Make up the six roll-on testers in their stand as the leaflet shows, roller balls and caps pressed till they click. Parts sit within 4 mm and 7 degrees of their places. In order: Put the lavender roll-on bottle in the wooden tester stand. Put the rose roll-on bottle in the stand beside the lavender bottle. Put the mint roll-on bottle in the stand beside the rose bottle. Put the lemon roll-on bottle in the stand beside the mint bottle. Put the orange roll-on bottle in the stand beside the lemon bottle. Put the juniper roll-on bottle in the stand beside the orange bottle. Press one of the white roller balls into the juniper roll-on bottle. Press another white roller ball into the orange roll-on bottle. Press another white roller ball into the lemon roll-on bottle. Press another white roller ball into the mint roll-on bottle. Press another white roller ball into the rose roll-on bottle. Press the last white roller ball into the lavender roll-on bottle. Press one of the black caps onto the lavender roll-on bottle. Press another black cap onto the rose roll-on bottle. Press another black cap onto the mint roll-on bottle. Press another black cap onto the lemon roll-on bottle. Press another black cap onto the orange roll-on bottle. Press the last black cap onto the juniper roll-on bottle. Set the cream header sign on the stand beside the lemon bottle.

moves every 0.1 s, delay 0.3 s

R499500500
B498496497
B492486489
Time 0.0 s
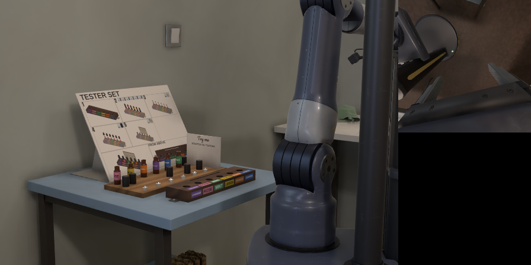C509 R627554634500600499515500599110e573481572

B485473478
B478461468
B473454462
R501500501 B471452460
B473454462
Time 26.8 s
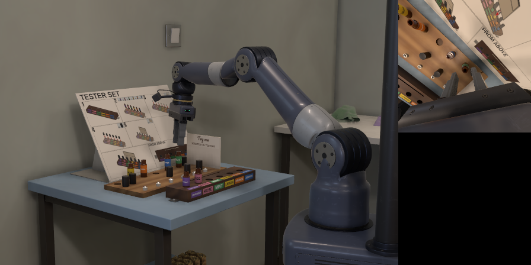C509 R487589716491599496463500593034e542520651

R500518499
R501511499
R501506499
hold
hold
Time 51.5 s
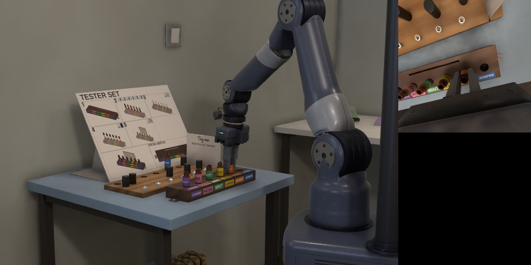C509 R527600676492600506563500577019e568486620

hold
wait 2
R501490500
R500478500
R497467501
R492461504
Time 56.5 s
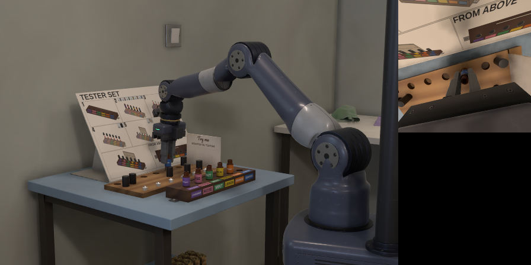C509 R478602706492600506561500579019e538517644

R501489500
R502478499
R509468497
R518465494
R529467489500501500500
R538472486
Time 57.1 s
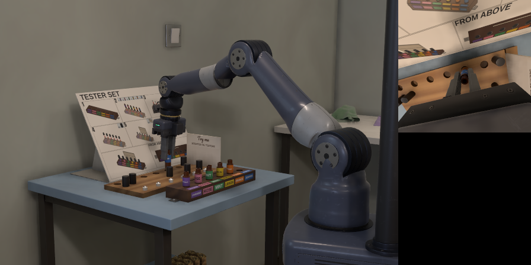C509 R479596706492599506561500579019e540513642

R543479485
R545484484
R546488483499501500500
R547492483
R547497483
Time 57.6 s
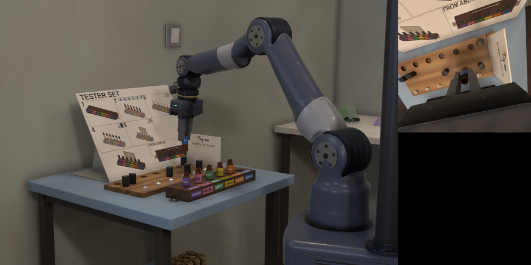C509 R497581699492599507562500578019e555496632

R547501483500501499500
R546507484
R542513485
R532520488
R521522493
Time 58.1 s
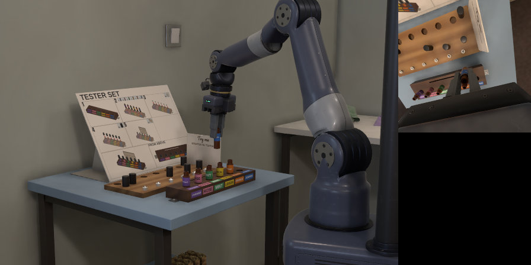C509 R522580690492599506563500577019e570486621

R511521496
R504515499
R501508500
hold
R500499499
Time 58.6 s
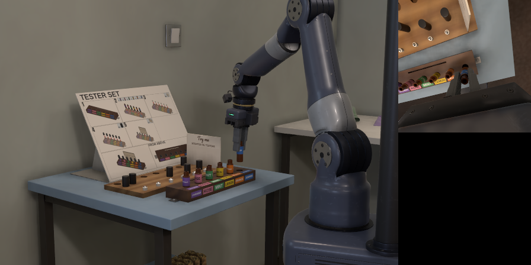C509 R535590685492600506563500577019e572485620

hold
hold
hold
R500500500
R499500500
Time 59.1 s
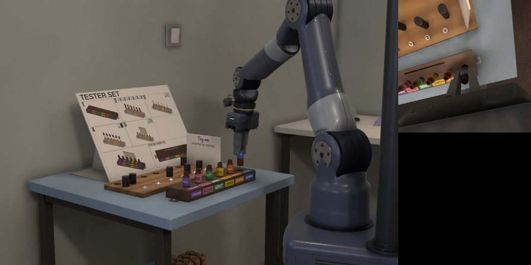C509 R535591685492600506563500577019e572485620

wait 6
R501501500
R501503500
R500505499500501500500
R500506499
R500506499
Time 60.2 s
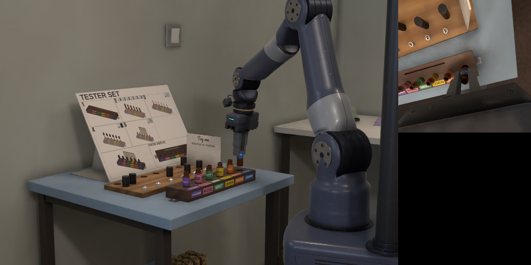C509 R535592685492600506563500577019e572486621

R500505500
R500505500
R500506500
R500506500
R501505500
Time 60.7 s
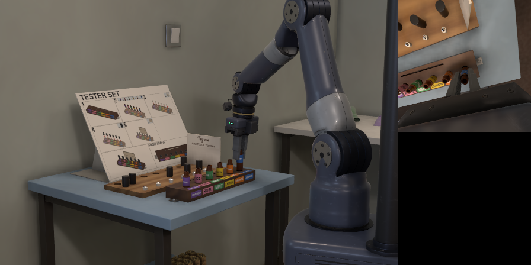C509 R535595685492600506564500577019e571486622

R501504500
R500505499
R500506499
R500506500
R501505500
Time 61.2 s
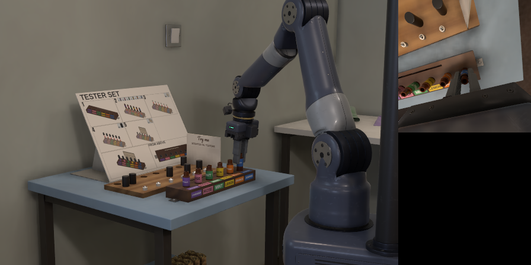C509 R535598685492600506564500577019e570487624

hold
hold
R500500500500500500515
hold
hold
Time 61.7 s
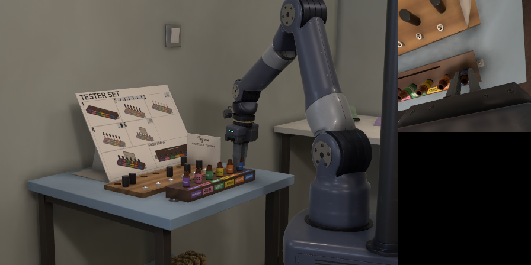C509 R535600685492600506564500577019e570488625

hold
hold
hold
R501488499
R500475499500499500492
R499468500500494499500
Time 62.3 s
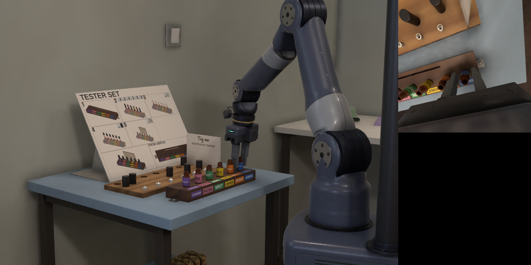C509 R535601685492600506564500577034e570488625

R497468501499489499500
R492472504498485498500
R487477507498483497500
R483484509499482497500
R481489510499482497500
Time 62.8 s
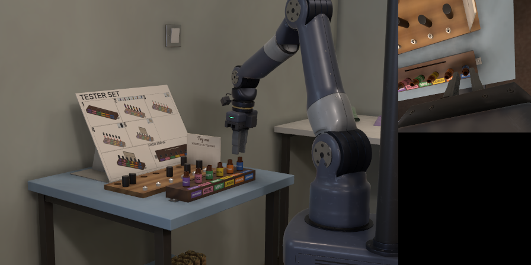C509 R534587686493600505555500584026e572485620

R478494511499481496500
R477499513499481497500
R477505513500481498500
R479509512500482499500
R480513510500482500500
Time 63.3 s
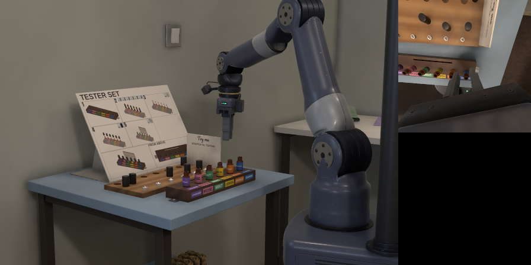C509 R523580691499600500523500597026e565490627

R483517510501481501500
R485521509501481501500
R487523506500481500500
R491522504500483500500
R496520502500486500500
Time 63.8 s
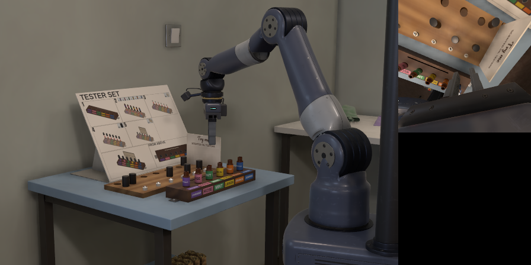C509 R512587698500600500487500599026e557497635

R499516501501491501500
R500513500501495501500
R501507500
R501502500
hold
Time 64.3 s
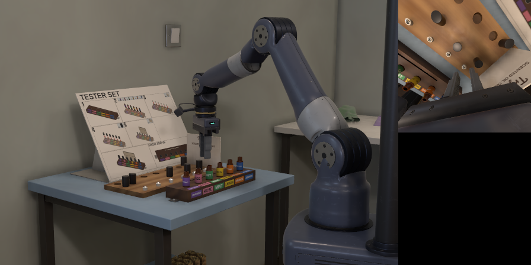C509 R509598699500600500463500593026e553501639

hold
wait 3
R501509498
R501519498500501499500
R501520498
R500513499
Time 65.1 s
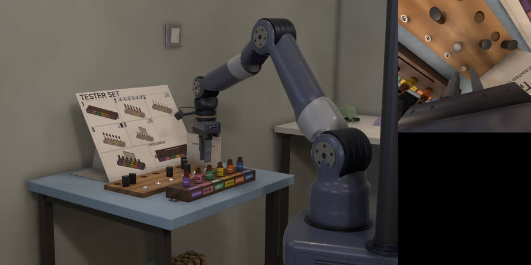C509 R509600700499600501462499593026e553502639

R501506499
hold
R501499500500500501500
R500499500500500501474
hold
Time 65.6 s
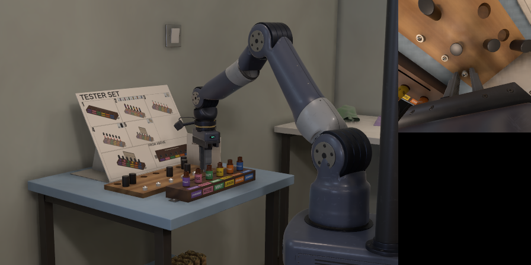C509 R509607699501600500463500593026e551504641

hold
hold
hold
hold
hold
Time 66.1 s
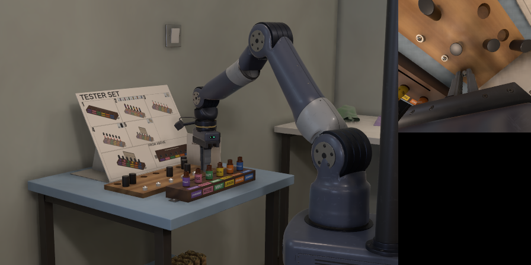C509 R509607699500600500463500593012e551504641

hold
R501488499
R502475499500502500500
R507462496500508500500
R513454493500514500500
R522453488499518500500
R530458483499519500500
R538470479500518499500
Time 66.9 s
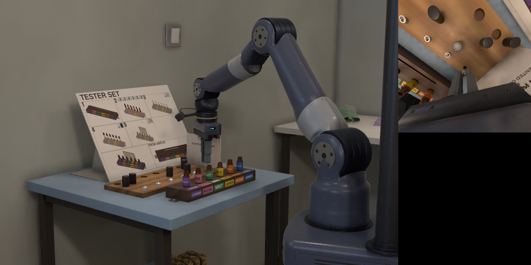C509 R511595698500600500471499596012e556498635

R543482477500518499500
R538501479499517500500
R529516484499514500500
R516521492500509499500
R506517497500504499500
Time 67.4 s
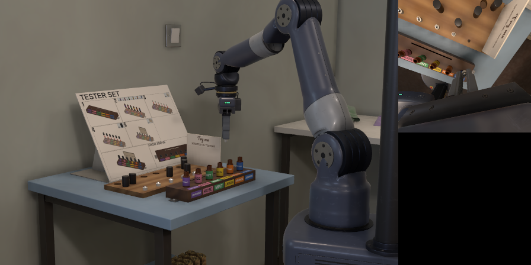C509 R529579688500600501505499600012e570486621

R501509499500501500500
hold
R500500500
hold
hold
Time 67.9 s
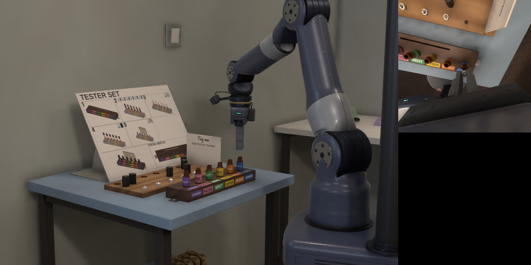C509 R535587685500600500517500599012e571486621

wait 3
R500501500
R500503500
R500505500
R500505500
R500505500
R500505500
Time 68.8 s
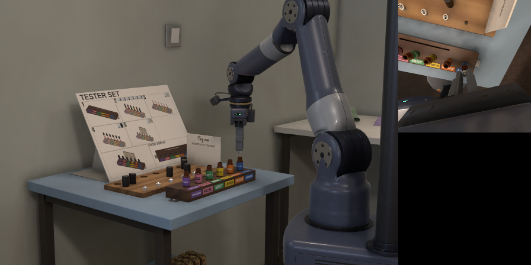C509 R535588685500600500516500599012e571486622

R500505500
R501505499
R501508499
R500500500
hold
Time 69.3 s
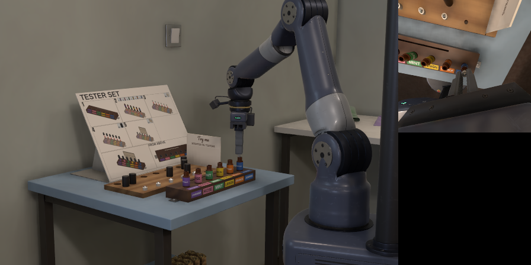C509 R535590685500600500516500599012e570487623

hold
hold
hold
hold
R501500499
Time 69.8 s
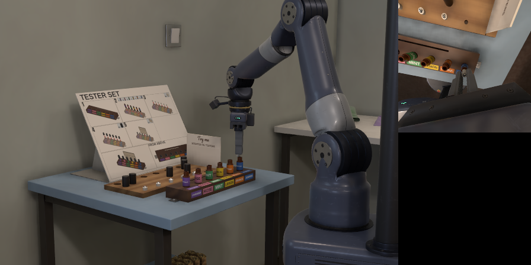C509 R535591685500600500516500599012e570487623

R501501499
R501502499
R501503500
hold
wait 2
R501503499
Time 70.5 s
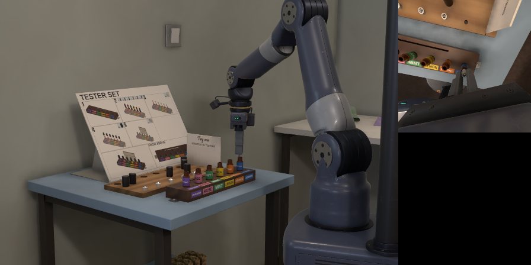C509 R535591685500600500516500599012e570487623

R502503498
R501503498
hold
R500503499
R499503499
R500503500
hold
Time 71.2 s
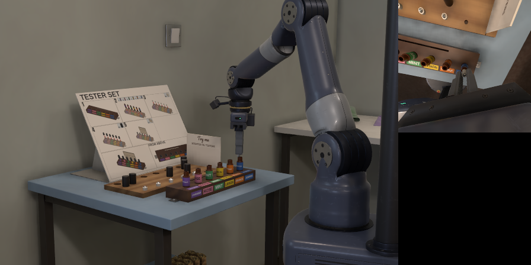C509 R535591685500600501516499599012e570487623

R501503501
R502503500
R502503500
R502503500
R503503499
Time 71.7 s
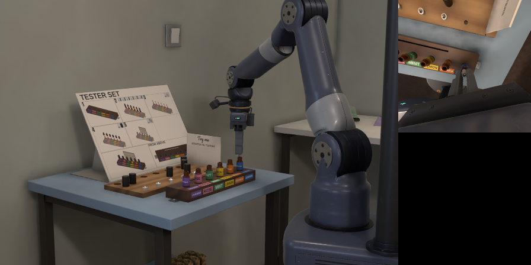C509 R535591685500600500516500599012e570487623

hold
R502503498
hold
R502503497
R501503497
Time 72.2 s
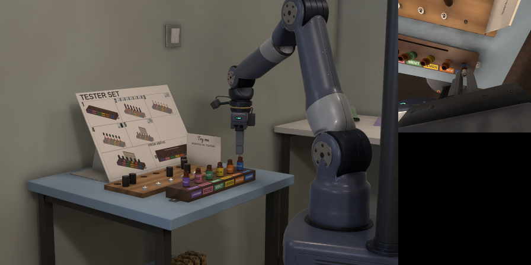C509 R535591685499600501516500599012e570487623

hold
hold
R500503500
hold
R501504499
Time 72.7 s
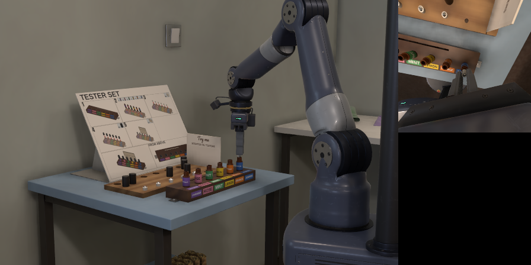C509 R535591684500600500516500599012e570487623

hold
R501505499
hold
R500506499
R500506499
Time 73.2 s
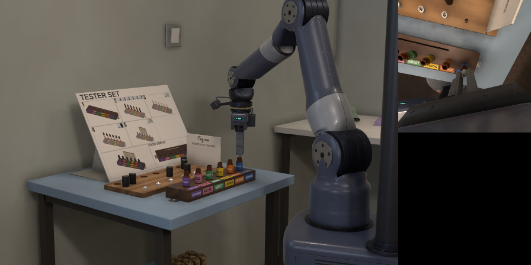C509 R535591684500600500516500599012e570487623

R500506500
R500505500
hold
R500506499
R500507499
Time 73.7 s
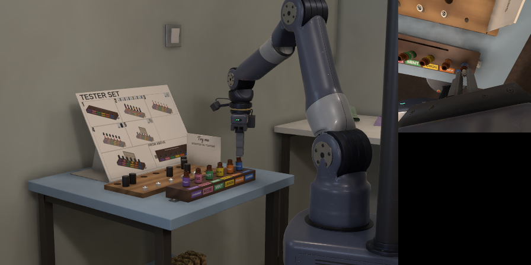C509 R535592684500600500516500599012e570487623

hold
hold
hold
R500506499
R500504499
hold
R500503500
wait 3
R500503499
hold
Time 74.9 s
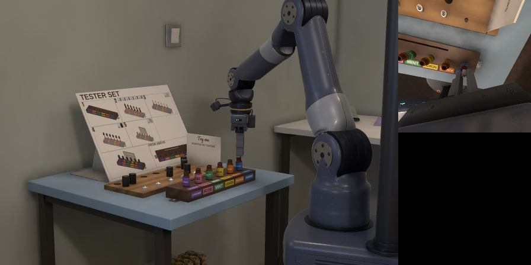C509 R536592684500600500516500599012e570487623

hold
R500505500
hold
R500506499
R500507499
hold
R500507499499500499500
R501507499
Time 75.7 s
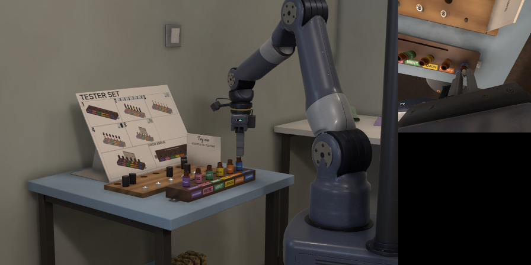C509 R536592684500600501516500599012e570487623

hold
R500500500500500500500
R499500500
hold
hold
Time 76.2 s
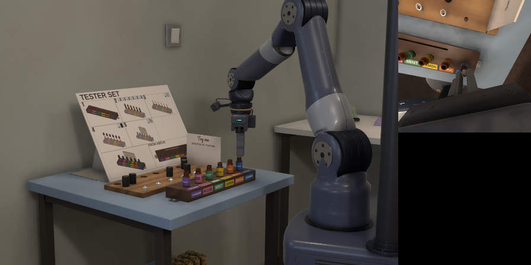C509 R536592684501600500516500599012e570487623

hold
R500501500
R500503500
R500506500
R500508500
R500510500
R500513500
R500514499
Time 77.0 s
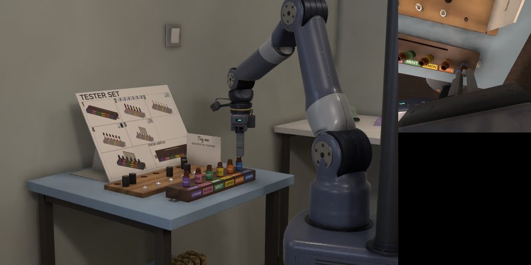C509 R536592685501600500516499599012e570487623

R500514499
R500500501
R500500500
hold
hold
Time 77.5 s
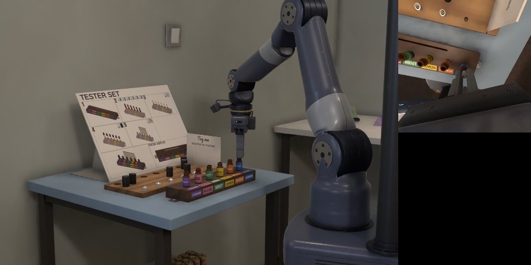C509 R536593685500600501516499599012e570487624

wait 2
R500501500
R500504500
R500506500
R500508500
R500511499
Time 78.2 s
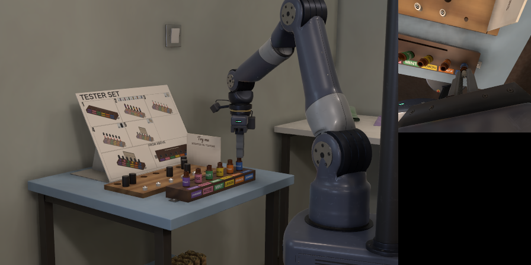C509 R536593685501600500516500599012e569487624

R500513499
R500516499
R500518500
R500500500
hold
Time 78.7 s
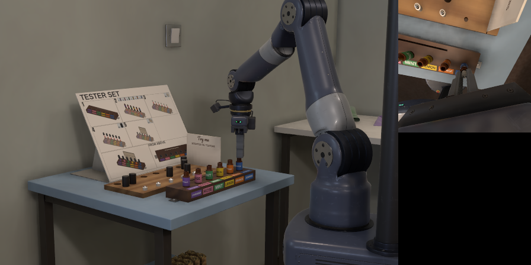C509 R536593685500600501516499599012e569487624

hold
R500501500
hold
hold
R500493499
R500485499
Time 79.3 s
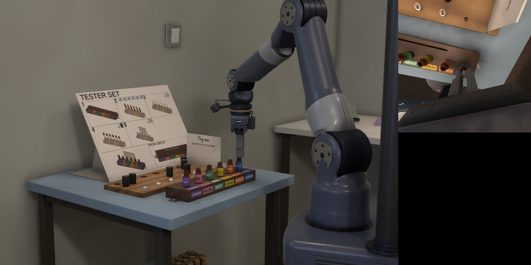C509 R536593685501600500516500599012e569487624

R500483500
R500487500
R500493500
hold
hold
hold
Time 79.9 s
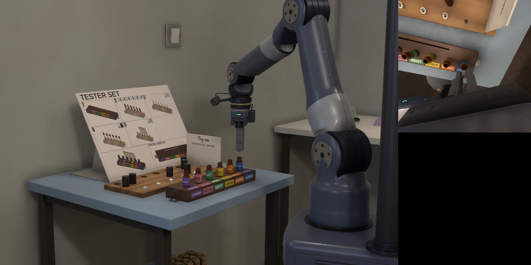C509 R535587685501600500516500599012e571486621

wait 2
R509505509499500496500
R518510518499500492500
R526516526498500488500
R529520530498500485500
R528524529498500484500
R526527526498500485500
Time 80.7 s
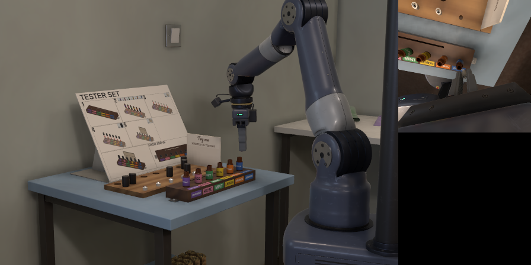C509 R541590690509600499516500599012e569489628

R520529519498500487500
R513527511499500489500
R506521505500500493500
R502514501500500497500
R501506499
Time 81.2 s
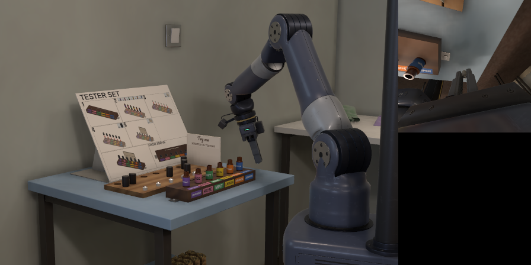C509 R553604703534594494517501599012e562502645

R501502499
hold
hold
hold
R500502500
